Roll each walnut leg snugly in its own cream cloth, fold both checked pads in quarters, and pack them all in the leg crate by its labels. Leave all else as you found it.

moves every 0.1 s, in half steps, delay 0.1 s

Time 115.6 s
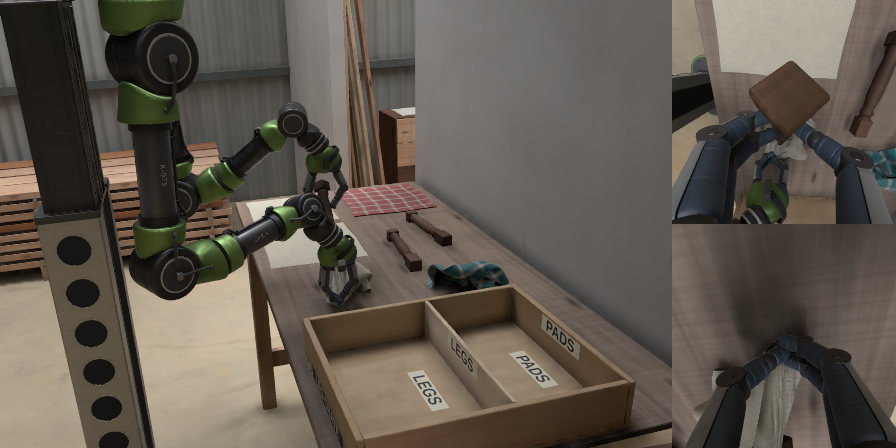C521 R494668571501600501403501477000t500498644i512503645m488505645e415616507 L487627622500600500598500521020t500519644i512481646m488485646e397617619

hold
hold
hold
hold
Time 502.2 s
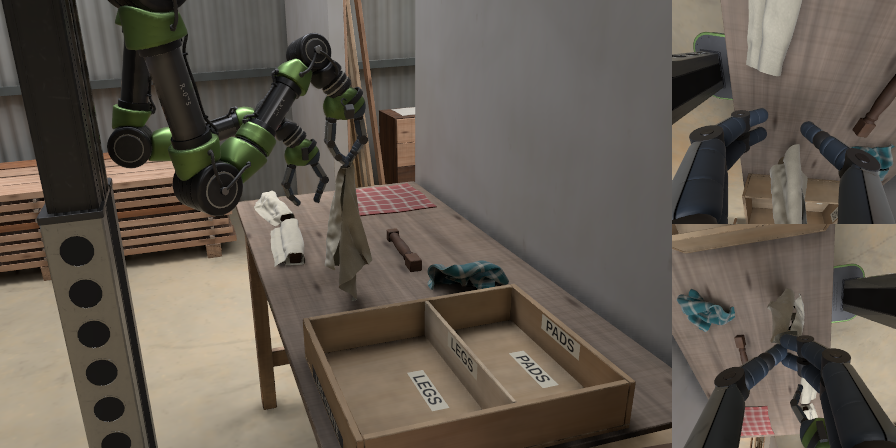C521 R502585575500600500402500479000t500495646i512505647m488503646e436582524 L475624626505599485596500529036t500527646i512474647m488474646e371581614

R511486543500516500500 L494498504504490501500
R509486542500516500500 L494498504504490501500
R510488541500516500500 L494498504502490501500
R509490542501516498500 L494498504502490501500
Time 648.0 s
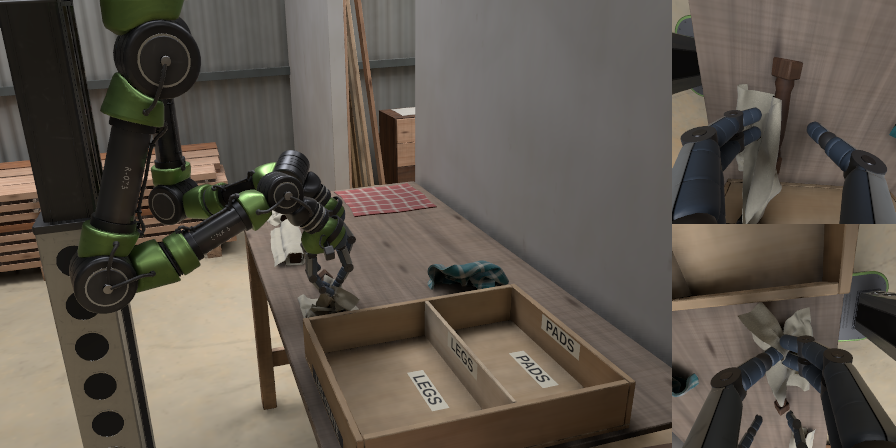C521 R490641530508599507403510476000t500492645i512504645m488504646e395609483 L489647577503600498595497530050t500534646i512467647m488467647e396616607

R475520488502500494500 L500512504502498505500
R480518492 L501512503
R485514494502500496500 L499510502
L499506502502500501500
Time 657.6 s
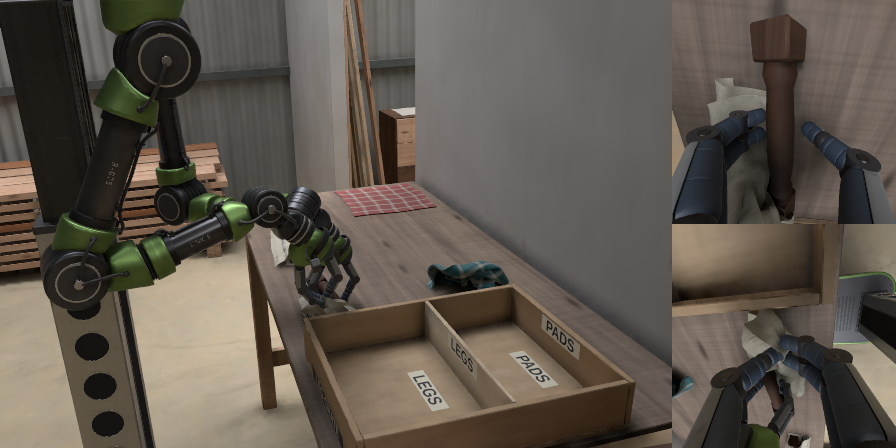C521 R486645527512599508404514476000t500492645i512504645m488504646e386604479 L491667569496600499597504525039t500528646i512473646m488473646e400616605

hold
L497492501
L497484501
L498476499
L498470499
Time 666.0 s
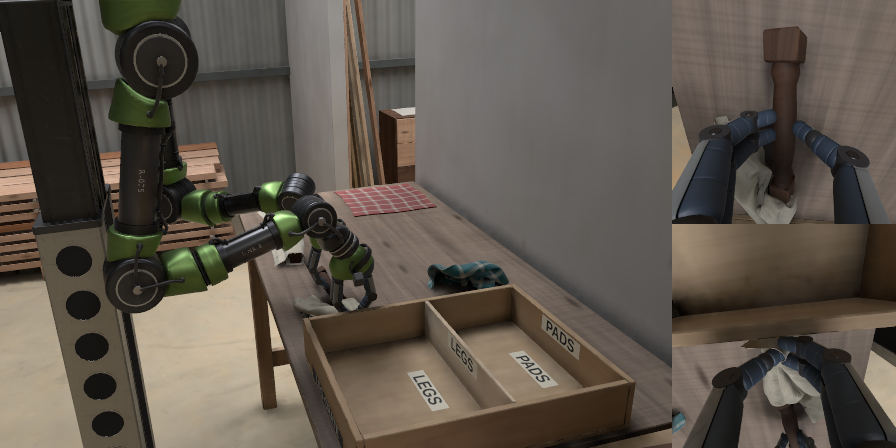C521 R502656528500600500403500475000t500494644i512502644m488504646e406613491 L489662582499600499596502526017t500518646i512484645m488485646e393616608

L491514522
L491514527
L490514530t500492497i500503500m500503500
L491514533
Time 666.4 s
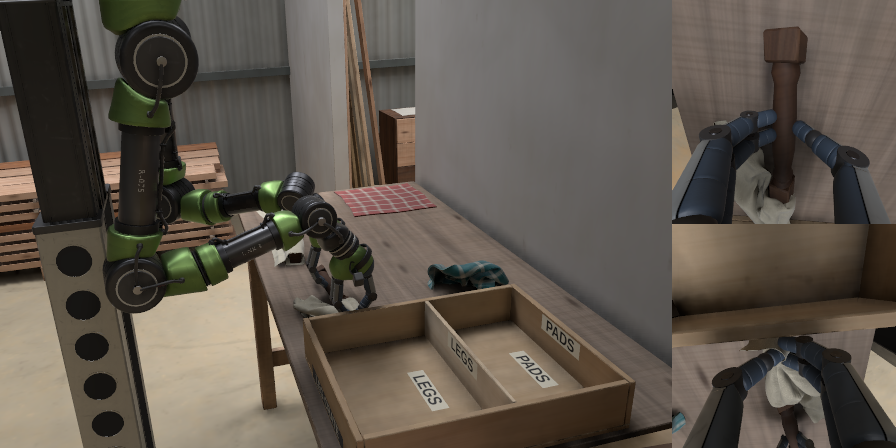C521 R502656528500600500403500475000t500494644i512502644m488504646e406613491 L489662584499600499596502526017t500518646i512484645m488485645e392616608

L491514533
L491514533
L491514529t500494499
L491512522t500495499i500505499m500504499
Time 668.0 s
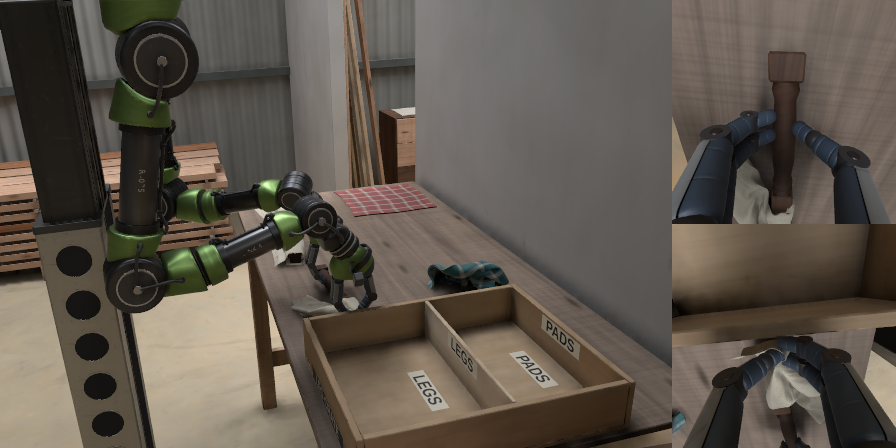C521 R502656528500600500403500475000t500494644i512502644m488504646e406613491 L487663592499600499596501526017t500518645i512483646m488484646e388615609

L493516523
L494516521
L494516519
hold
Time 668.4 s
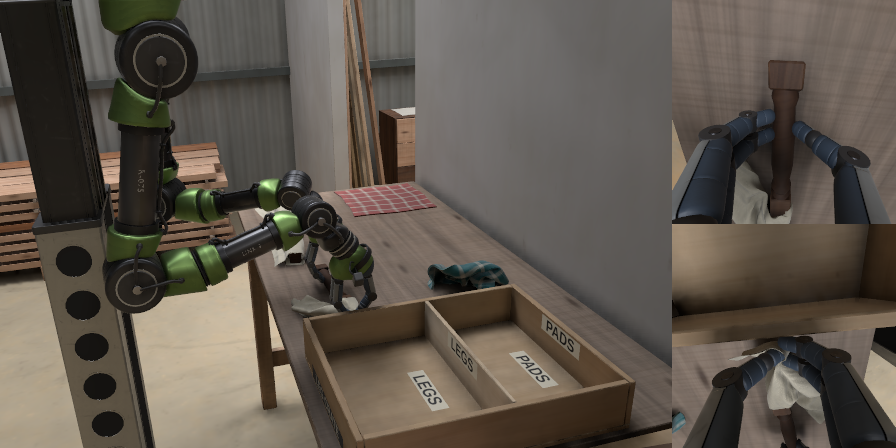C521 R502656528500600500403500475000t500494644i512502644m488504646e406613491 L487664595499600499596501526018t500518645i512482646m488483647e387615609

hold
hold
hold
L494516510
L495518513
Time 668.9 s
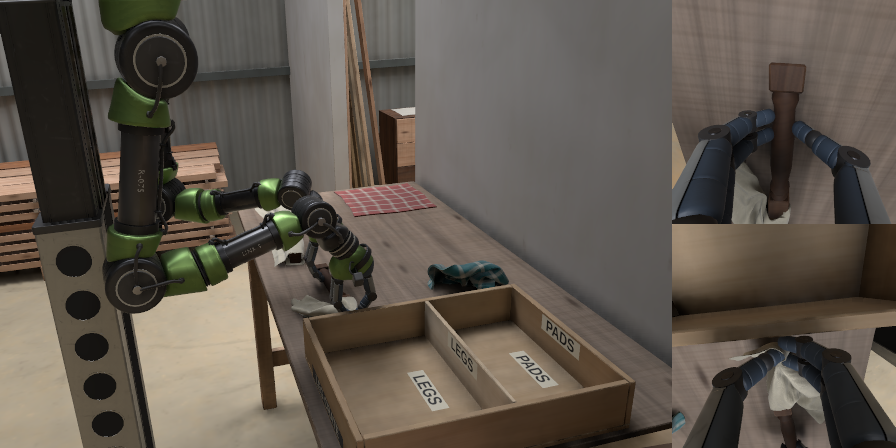C521 R502656528500600500403500475000t500494644i512502644m488504646e406613491 L487664596499600499596501526019t500518645i512482647m488482647e387615609

L495518517
L494518521
L495516524
L494516526
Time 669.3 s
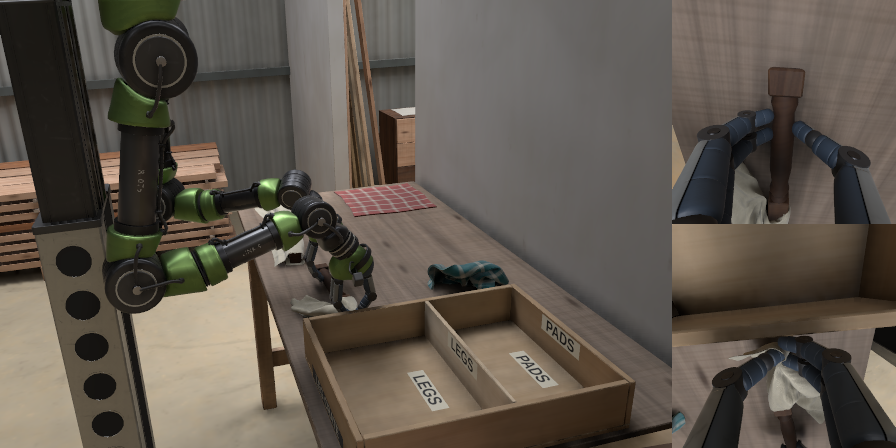C521 R502656528500600500403500475000t500494644i512502644m488504646e406613491 L487664597499600499596501526020t500518645i512480647m488481647e386615608

L494516526
L494518526
L495516522
L496516520
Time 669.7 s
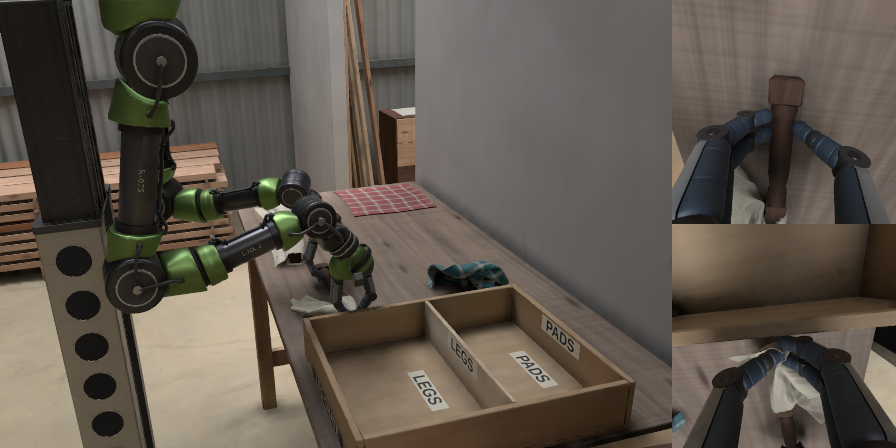C521 R502656528500600500403500475000t500494644i512502644m488504646e406613491 L486664600499600499596502526022t500518645i512479647m488479648e385615608

Lt500492498
L498508510t500490498m500511497
hold
Lt500488496i500511497m500512496
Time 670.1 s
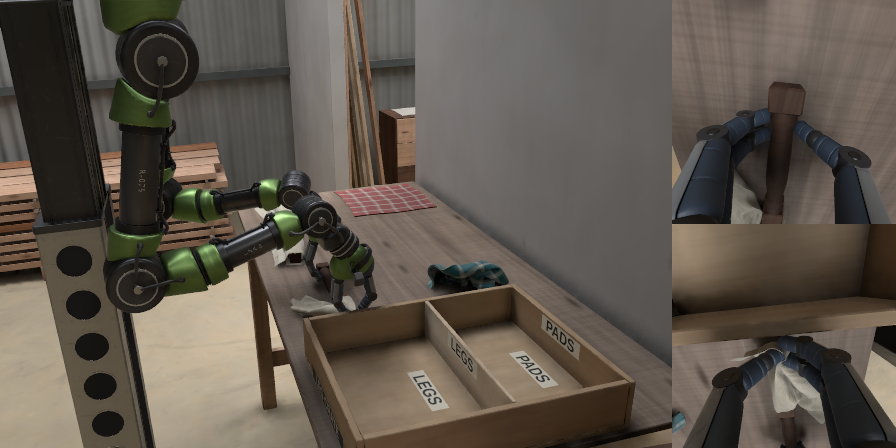C521 R502656529500600500403500475000t500494644i512502644m488504646e406613491 L486666602498600499596502526024t500519646i512479647m488479648e385615608

hold
Lt500486495i500512496m500514496
hold
Lt500485495i500514496m500515496
Lt500484494m500516495
L498502504t500483494i500515496
Lt500483493i500515495m500517494
Lt500482493i500516495m500518494
Lt500481492
L497500503t500480492i500517494m500519494
hold
Lt500479491i500519494m500520493
hold
Lt500477490i500520493m500522492
hold
Lt500476489i500521493m500523492
L498502504t500475488i500521492
L497502507t500474488i500522492m500524491
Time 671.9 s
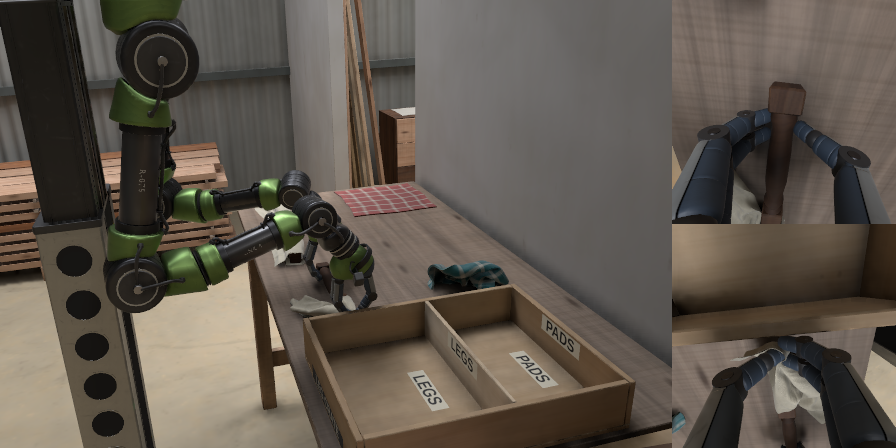C521 R502656528500600500403500475000t500494644i512502644m488504646e406613491 L486666602498600499596502526022t500519645i512479647m488479648e385615608

L497500512
L496500516t500473487i500523491m500525490
L497500518
L495502517
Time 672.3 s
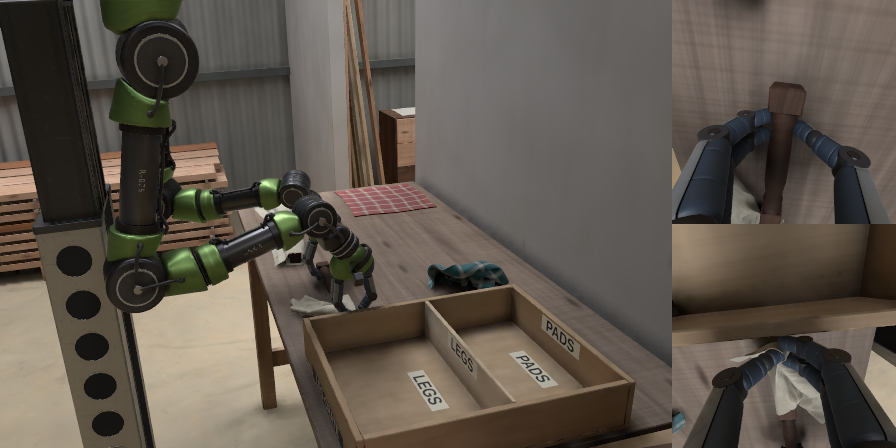C521 R502656529500600500403500475000t500494644i512502644m488504646e406613491 L486666603498600499597502526022t500518645i512480647m488479648e384615608

L495502517
L495502517
L496502520
L496502520
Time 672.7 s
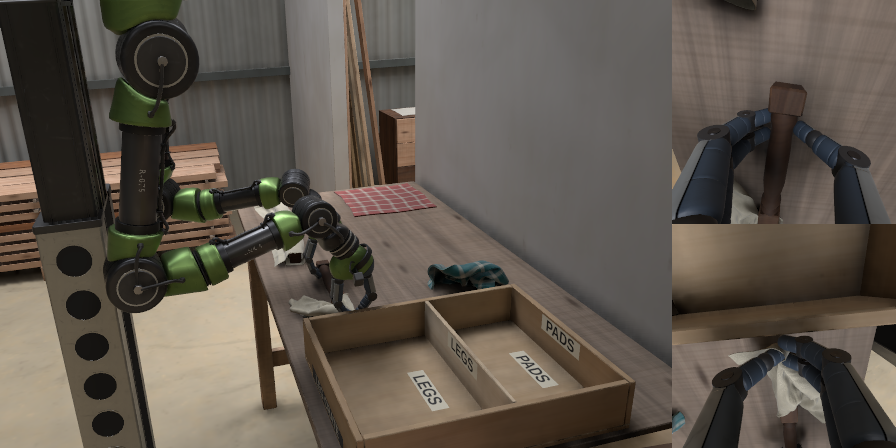C521 R502656529500600500403500475000t500494644i512502644m488504646e406613491 L486666606498600499597502526022t500518645i512480647m488479648e384615607

L495502522
L494502521
L494502521
L494504521
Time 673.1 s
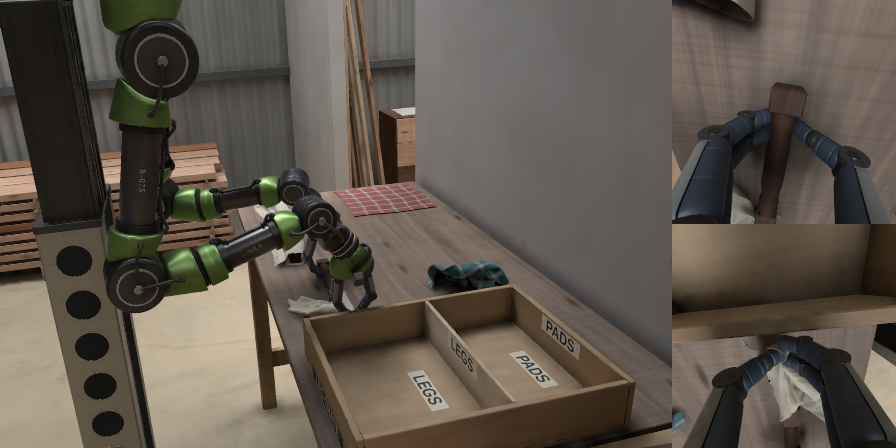C521 R502656529500600501403500475000t500494644i512502644m488504646e406613491 L486665608498600499597502526022t500518645i512480647m488478648e383615607

L494504521
L494504519
hold
hold
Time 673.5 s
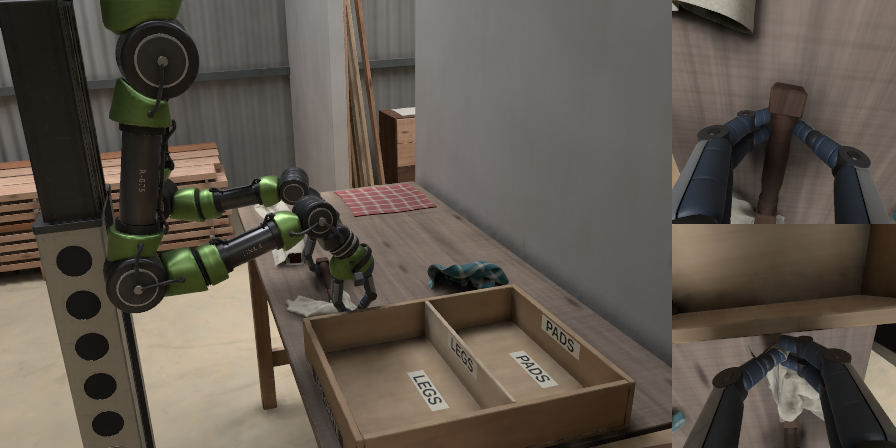C521 R502656529500600501403500475000t500495644i512502644m488503646e406613491 L485666610498600499597502526022t500518645i512480647m488478648e383615607

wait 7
L497502507
hold
L495502511
L497502514
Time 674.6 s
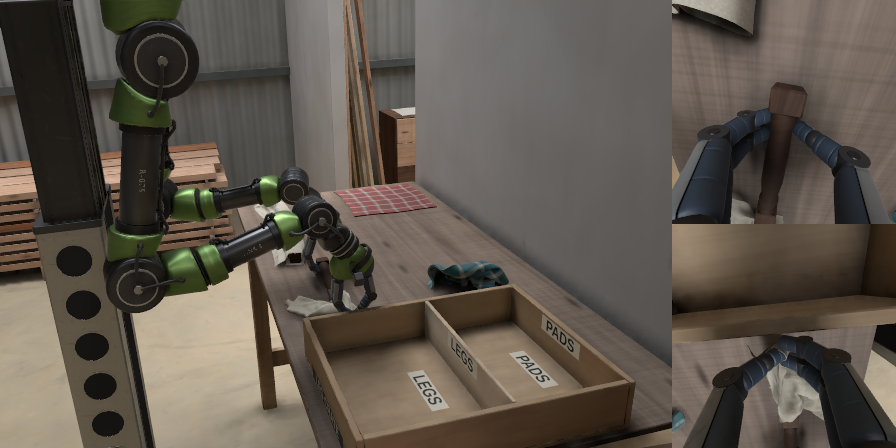C521 R502656529500600501403500475000t500495644i512502644m488503646e406613491 L485666610498600499597502526022t500518645i512480647m488478648e383615606

L495502517
L496502520502496501500
L495502522
L495502522
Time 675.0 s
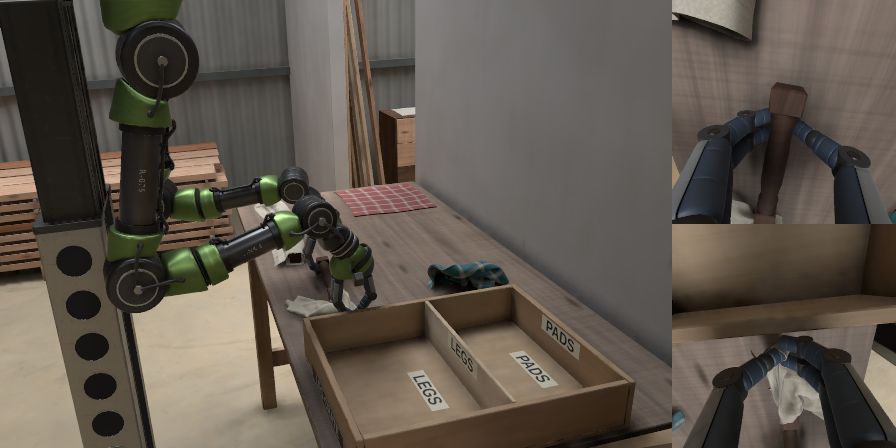C521 R502656529500600501403500475000t500495644i512502644m488503646e406613491 L485665612499600499597502526022t500518645i512480647m488478648e383615606

L494502521
L495502522
L495504524502496501500
L495504524
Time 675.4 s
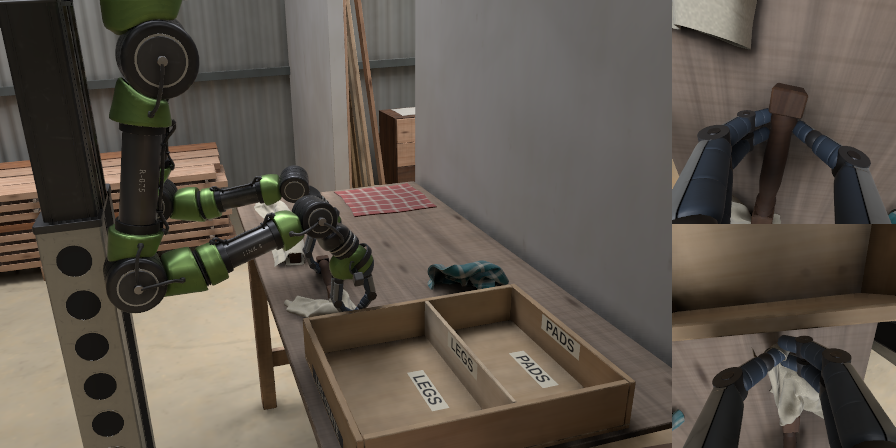C521 R502656530500600501403500475000t500495644i512502644m488503646e406613491 L485665613499600499596502527022t500518645i512480647m488477648e383615606

L493504523
L494502519
L493502517
hold
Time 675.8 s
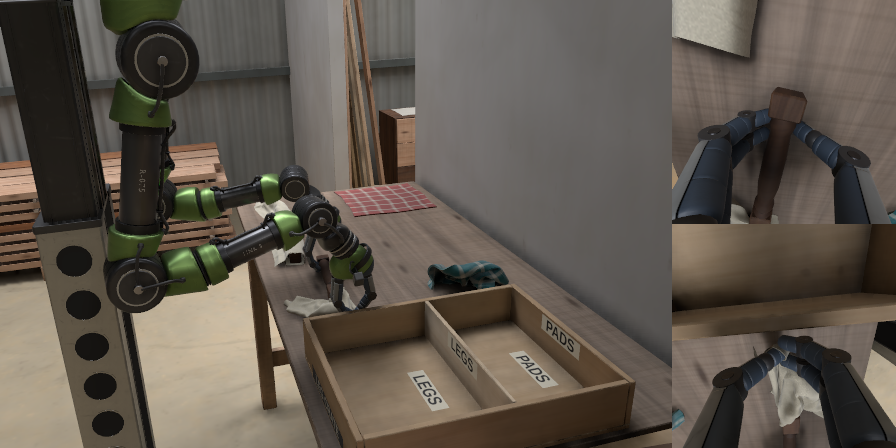C521 R502656530500600501403500475000t500495644i512502644m488502645e406613491 L485665615499600498596502528022t500518645i512480647m488477648e383615605

hold
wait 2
L495502513
L496502516
L494502519
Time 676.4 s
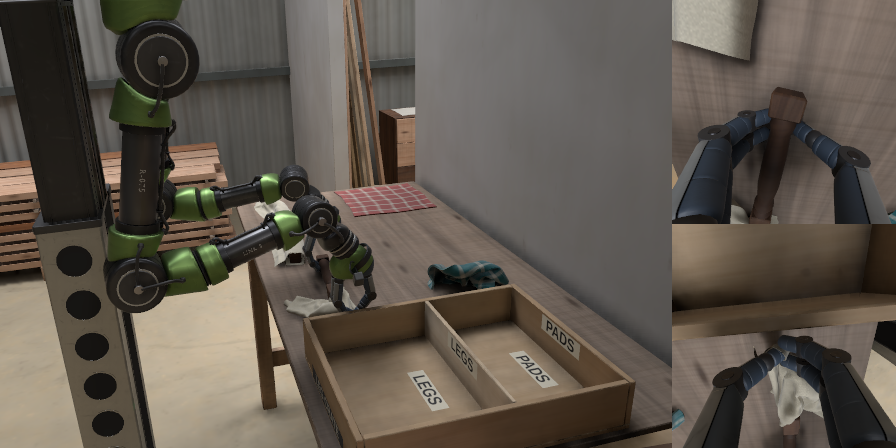C521 R502656530500600501403500475000t500495644i512502644m488502645e406613491 L485665616499600498596502528022t500518645i512480647m488477648e383615605

L494502521504496502500
L495502524
L495502524
L494504526502496501500
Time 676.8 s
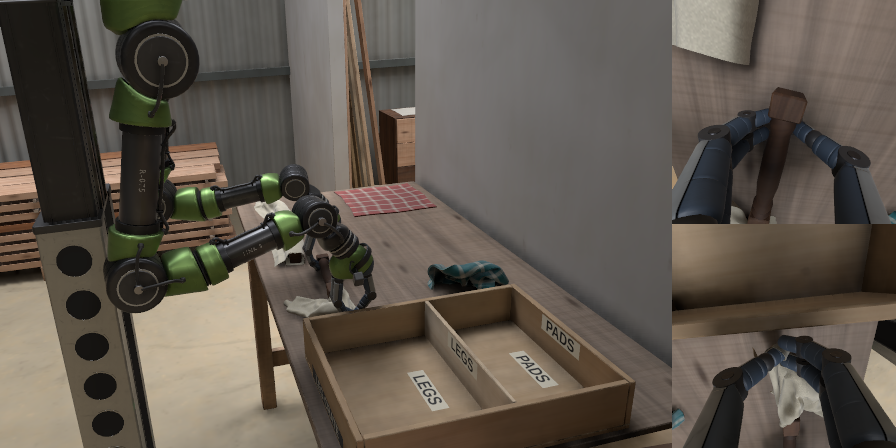C521 R502656530500600502403500475000t500495644i512502644m488502645e406613491 L485665617498600498596502529022t500518645i512480647m488477648e383615605

L494504526
L494502526
L493502527
hold
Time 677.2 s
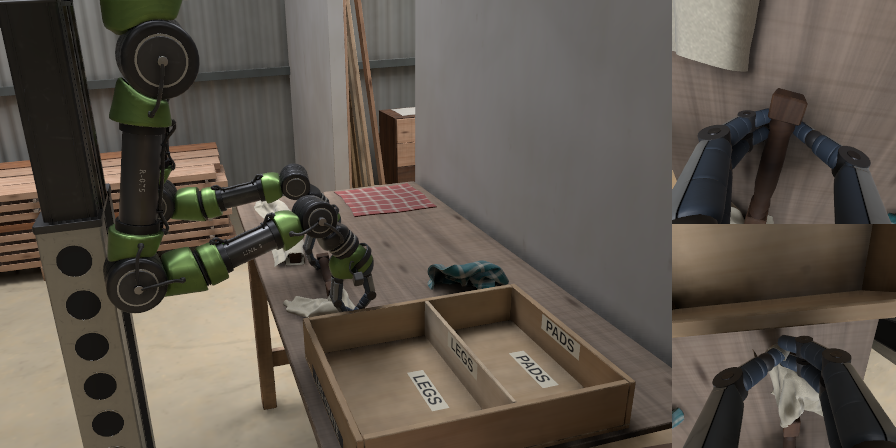C521 R502656530500600502403500475000t500495644i512502644m488502645e406613491 L485665619499600497595502530022t500518645i512480647m488476648e383615605

L492504525506498500500
hold
hold
L493502517504498502500
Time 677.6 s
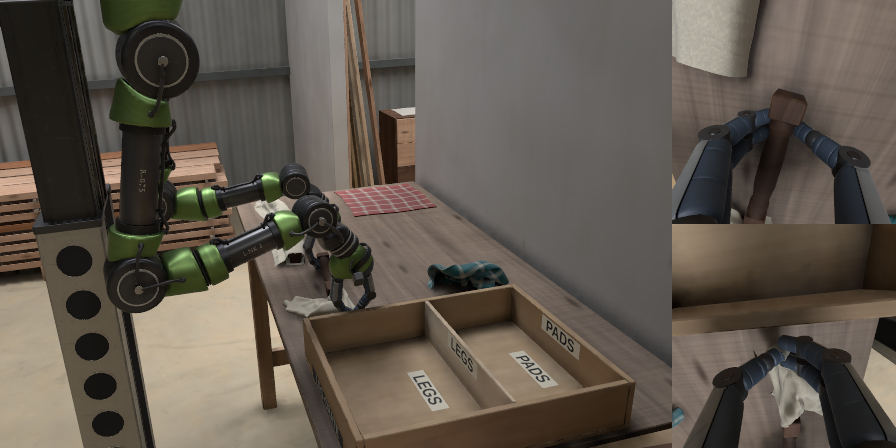C521 R502656531500600502403500475000t500495644i512502644m488502645e406613491 L485665620499600498595502531022t500517645i512480647m488476648e383615605

hold
hold
hold
L494502515
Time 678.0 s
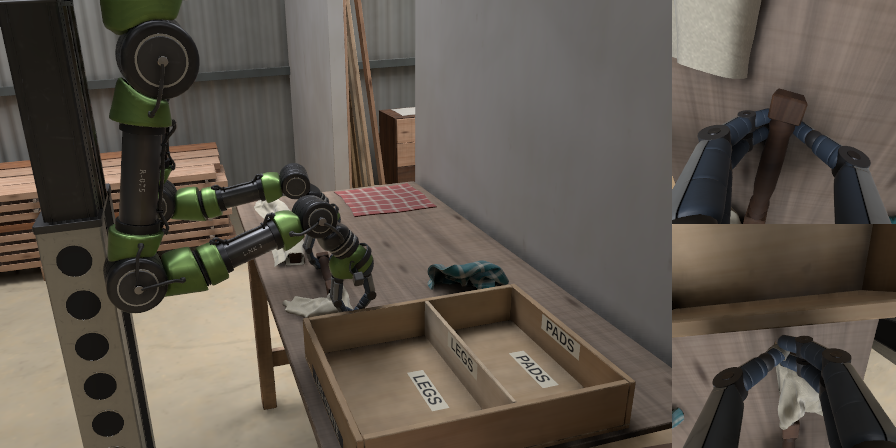C521 R502656530500600502403500475000t500495644i512502644m488502645e406613491 L485665620499600498595502531022t500518645i512480647m488476648e383615605

hold
hold
hold
hold
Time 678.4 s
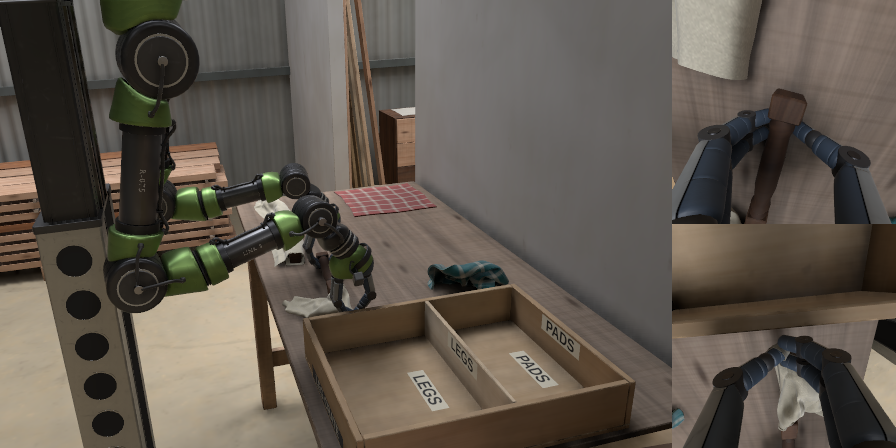C521 R502656530500600502403500475000t500495644i512502644m488502645e406613491 L485665621499600498595502531022t500518645i512480647m488476648e384615604

hold
L495502513
L494502515
Rm500481489 L497500507t500475488i500523491
L498500506t500478490i500520492m500525491
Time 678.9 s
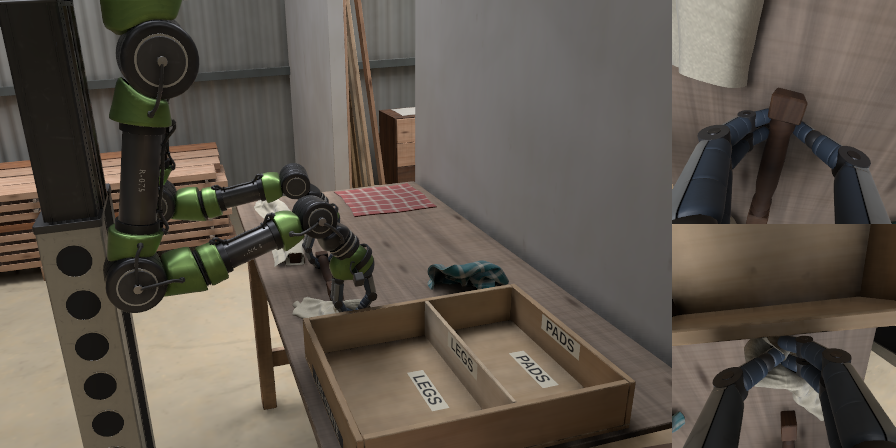C521 R502656528500600500403500475000t500495644i512502644m488502645e406613491 L484666622498600499595502532022t500518645i512480647m488476648e383615604

L497500507
L499500508500498500500
L498500510
L498500510
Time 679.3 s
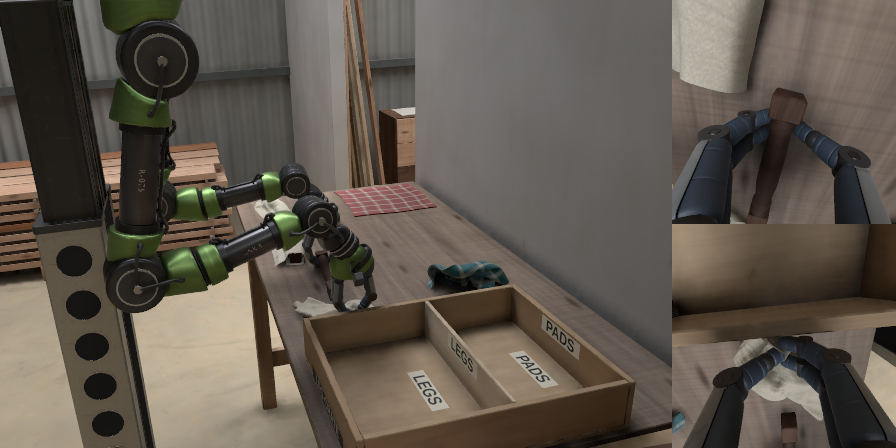C521 R502656528500600500403500475000t500495644i512502644m488502645e406613491 L484666623498600499595502532022t500518645i512480647m488476648e384615604

L498500510
L499500508
L497500507
L498500506
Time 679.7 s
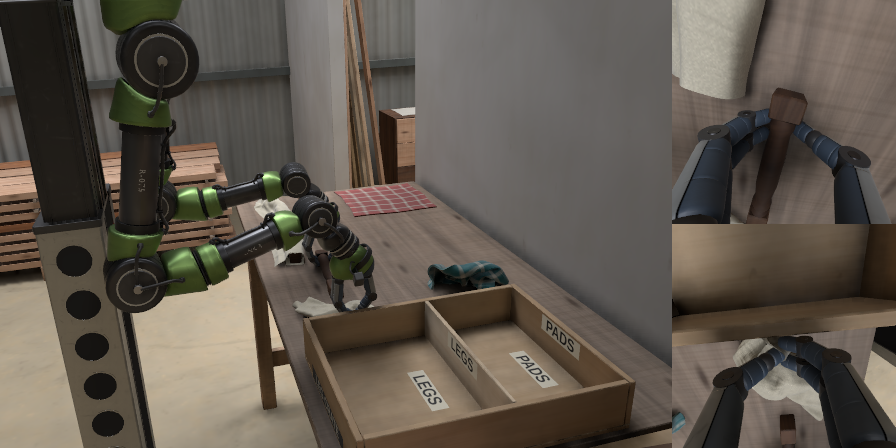C521 R502656528500600500403500475000t500495644i512502644m488502645e406613491 L484666625498600499595502532022t500518645i512480647m488476648e384615604

Lt500475489i500522492m500527490
hold
Lt500474488i500523491m500528490
hold
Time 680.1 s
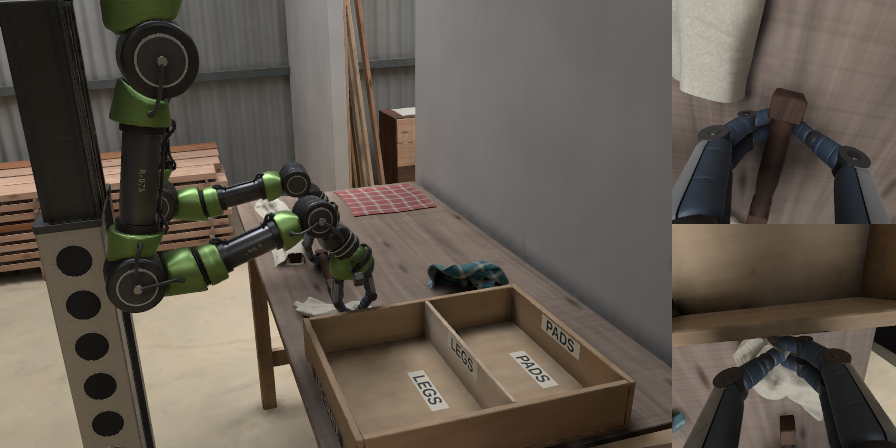C521 R502656528500600500403500475000t500496644i512502644m488502645e406613491 L484666626498600499595502532022t500518645i512480647m488477648e384615604

hold
hold
hold
hold
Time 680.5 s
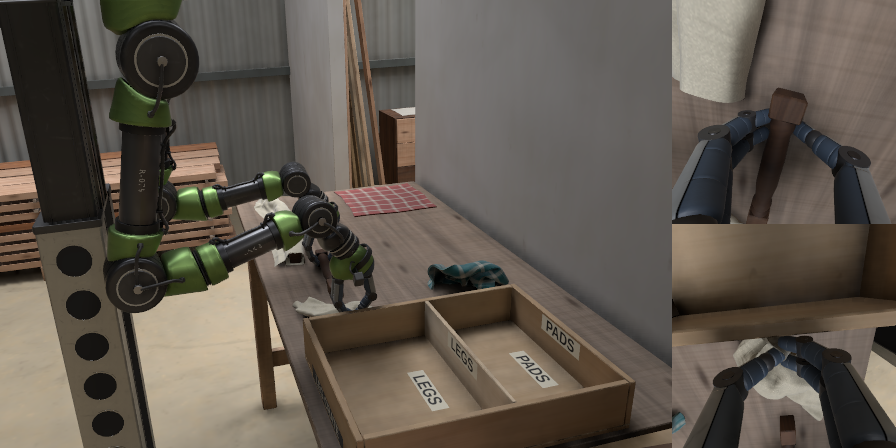C521 R502656528500600500403500475000t500496644i512502644m488502645e406613491 L484666626498600499595502532022t500518645i512480647m488477648e384615604

hold
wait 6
Rt500524484
L501500503501498498500
L505498504
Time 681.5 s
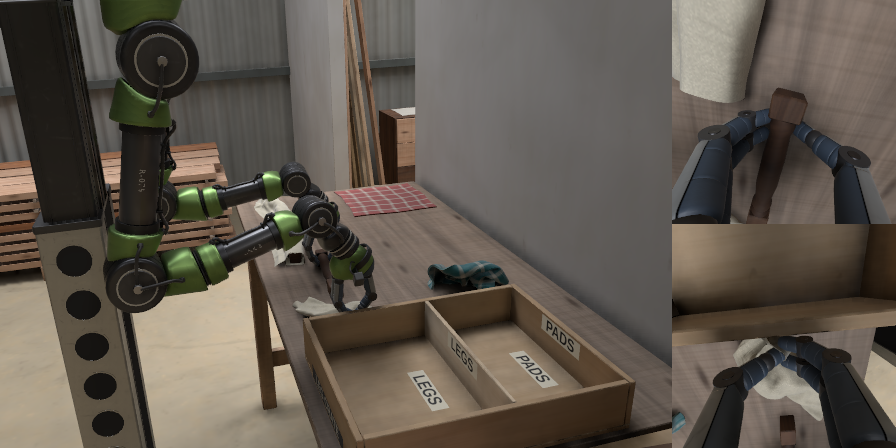C521 R502656528500600500403500475000t500496644i512502644m488502645e406613491 L484666626498600499595502532022t500518645i512480647m488477648e384615604

Ri500483491 L510494508500498500500
L516492513500496500500
L523488518
L530488523500494500500
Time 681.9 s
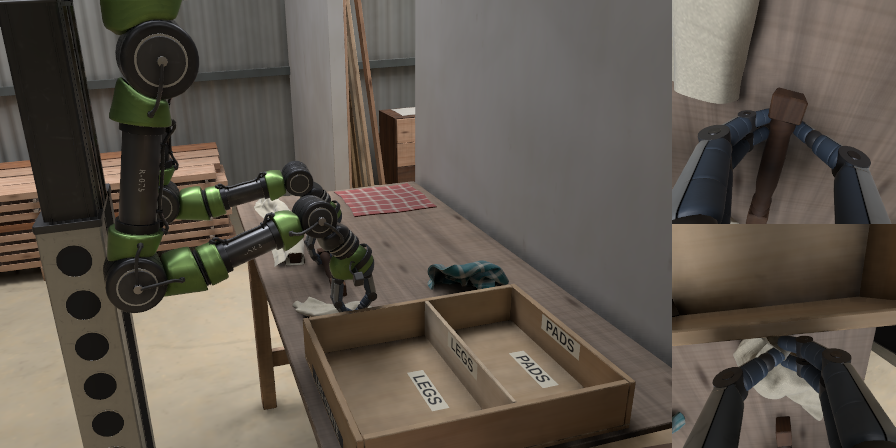C521 R502656529500600500403500475000t500496644i512502644m488502645e406613491 L486665627498600499594502534022t500518645i512480647m488477648e386615604

L532490528500494500500
L534492533501492498500
L532494537501492498500
L531496541501492498500
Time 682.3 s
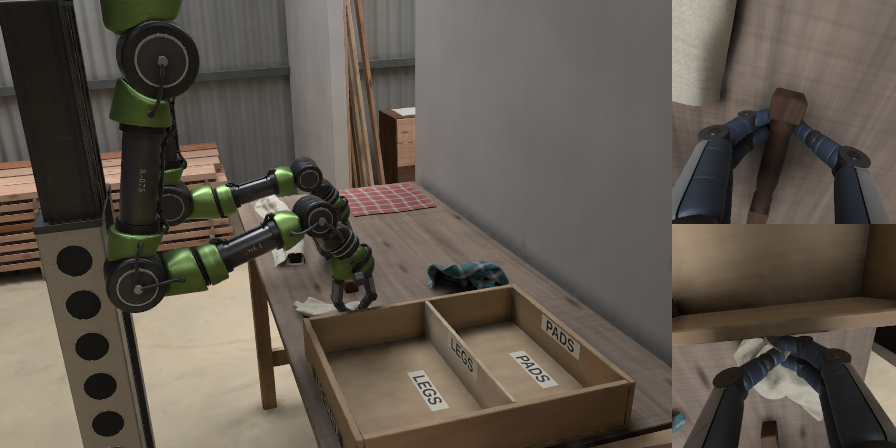C521 R502656528500600500403500475000t500496644i512502644m488502645e406613491 L492664632498600500593502537022t500518645i512480647m488477648e392616605

L530496543501494498500
L529496546501494498500
L529496546501492498500
L527498545501492498500
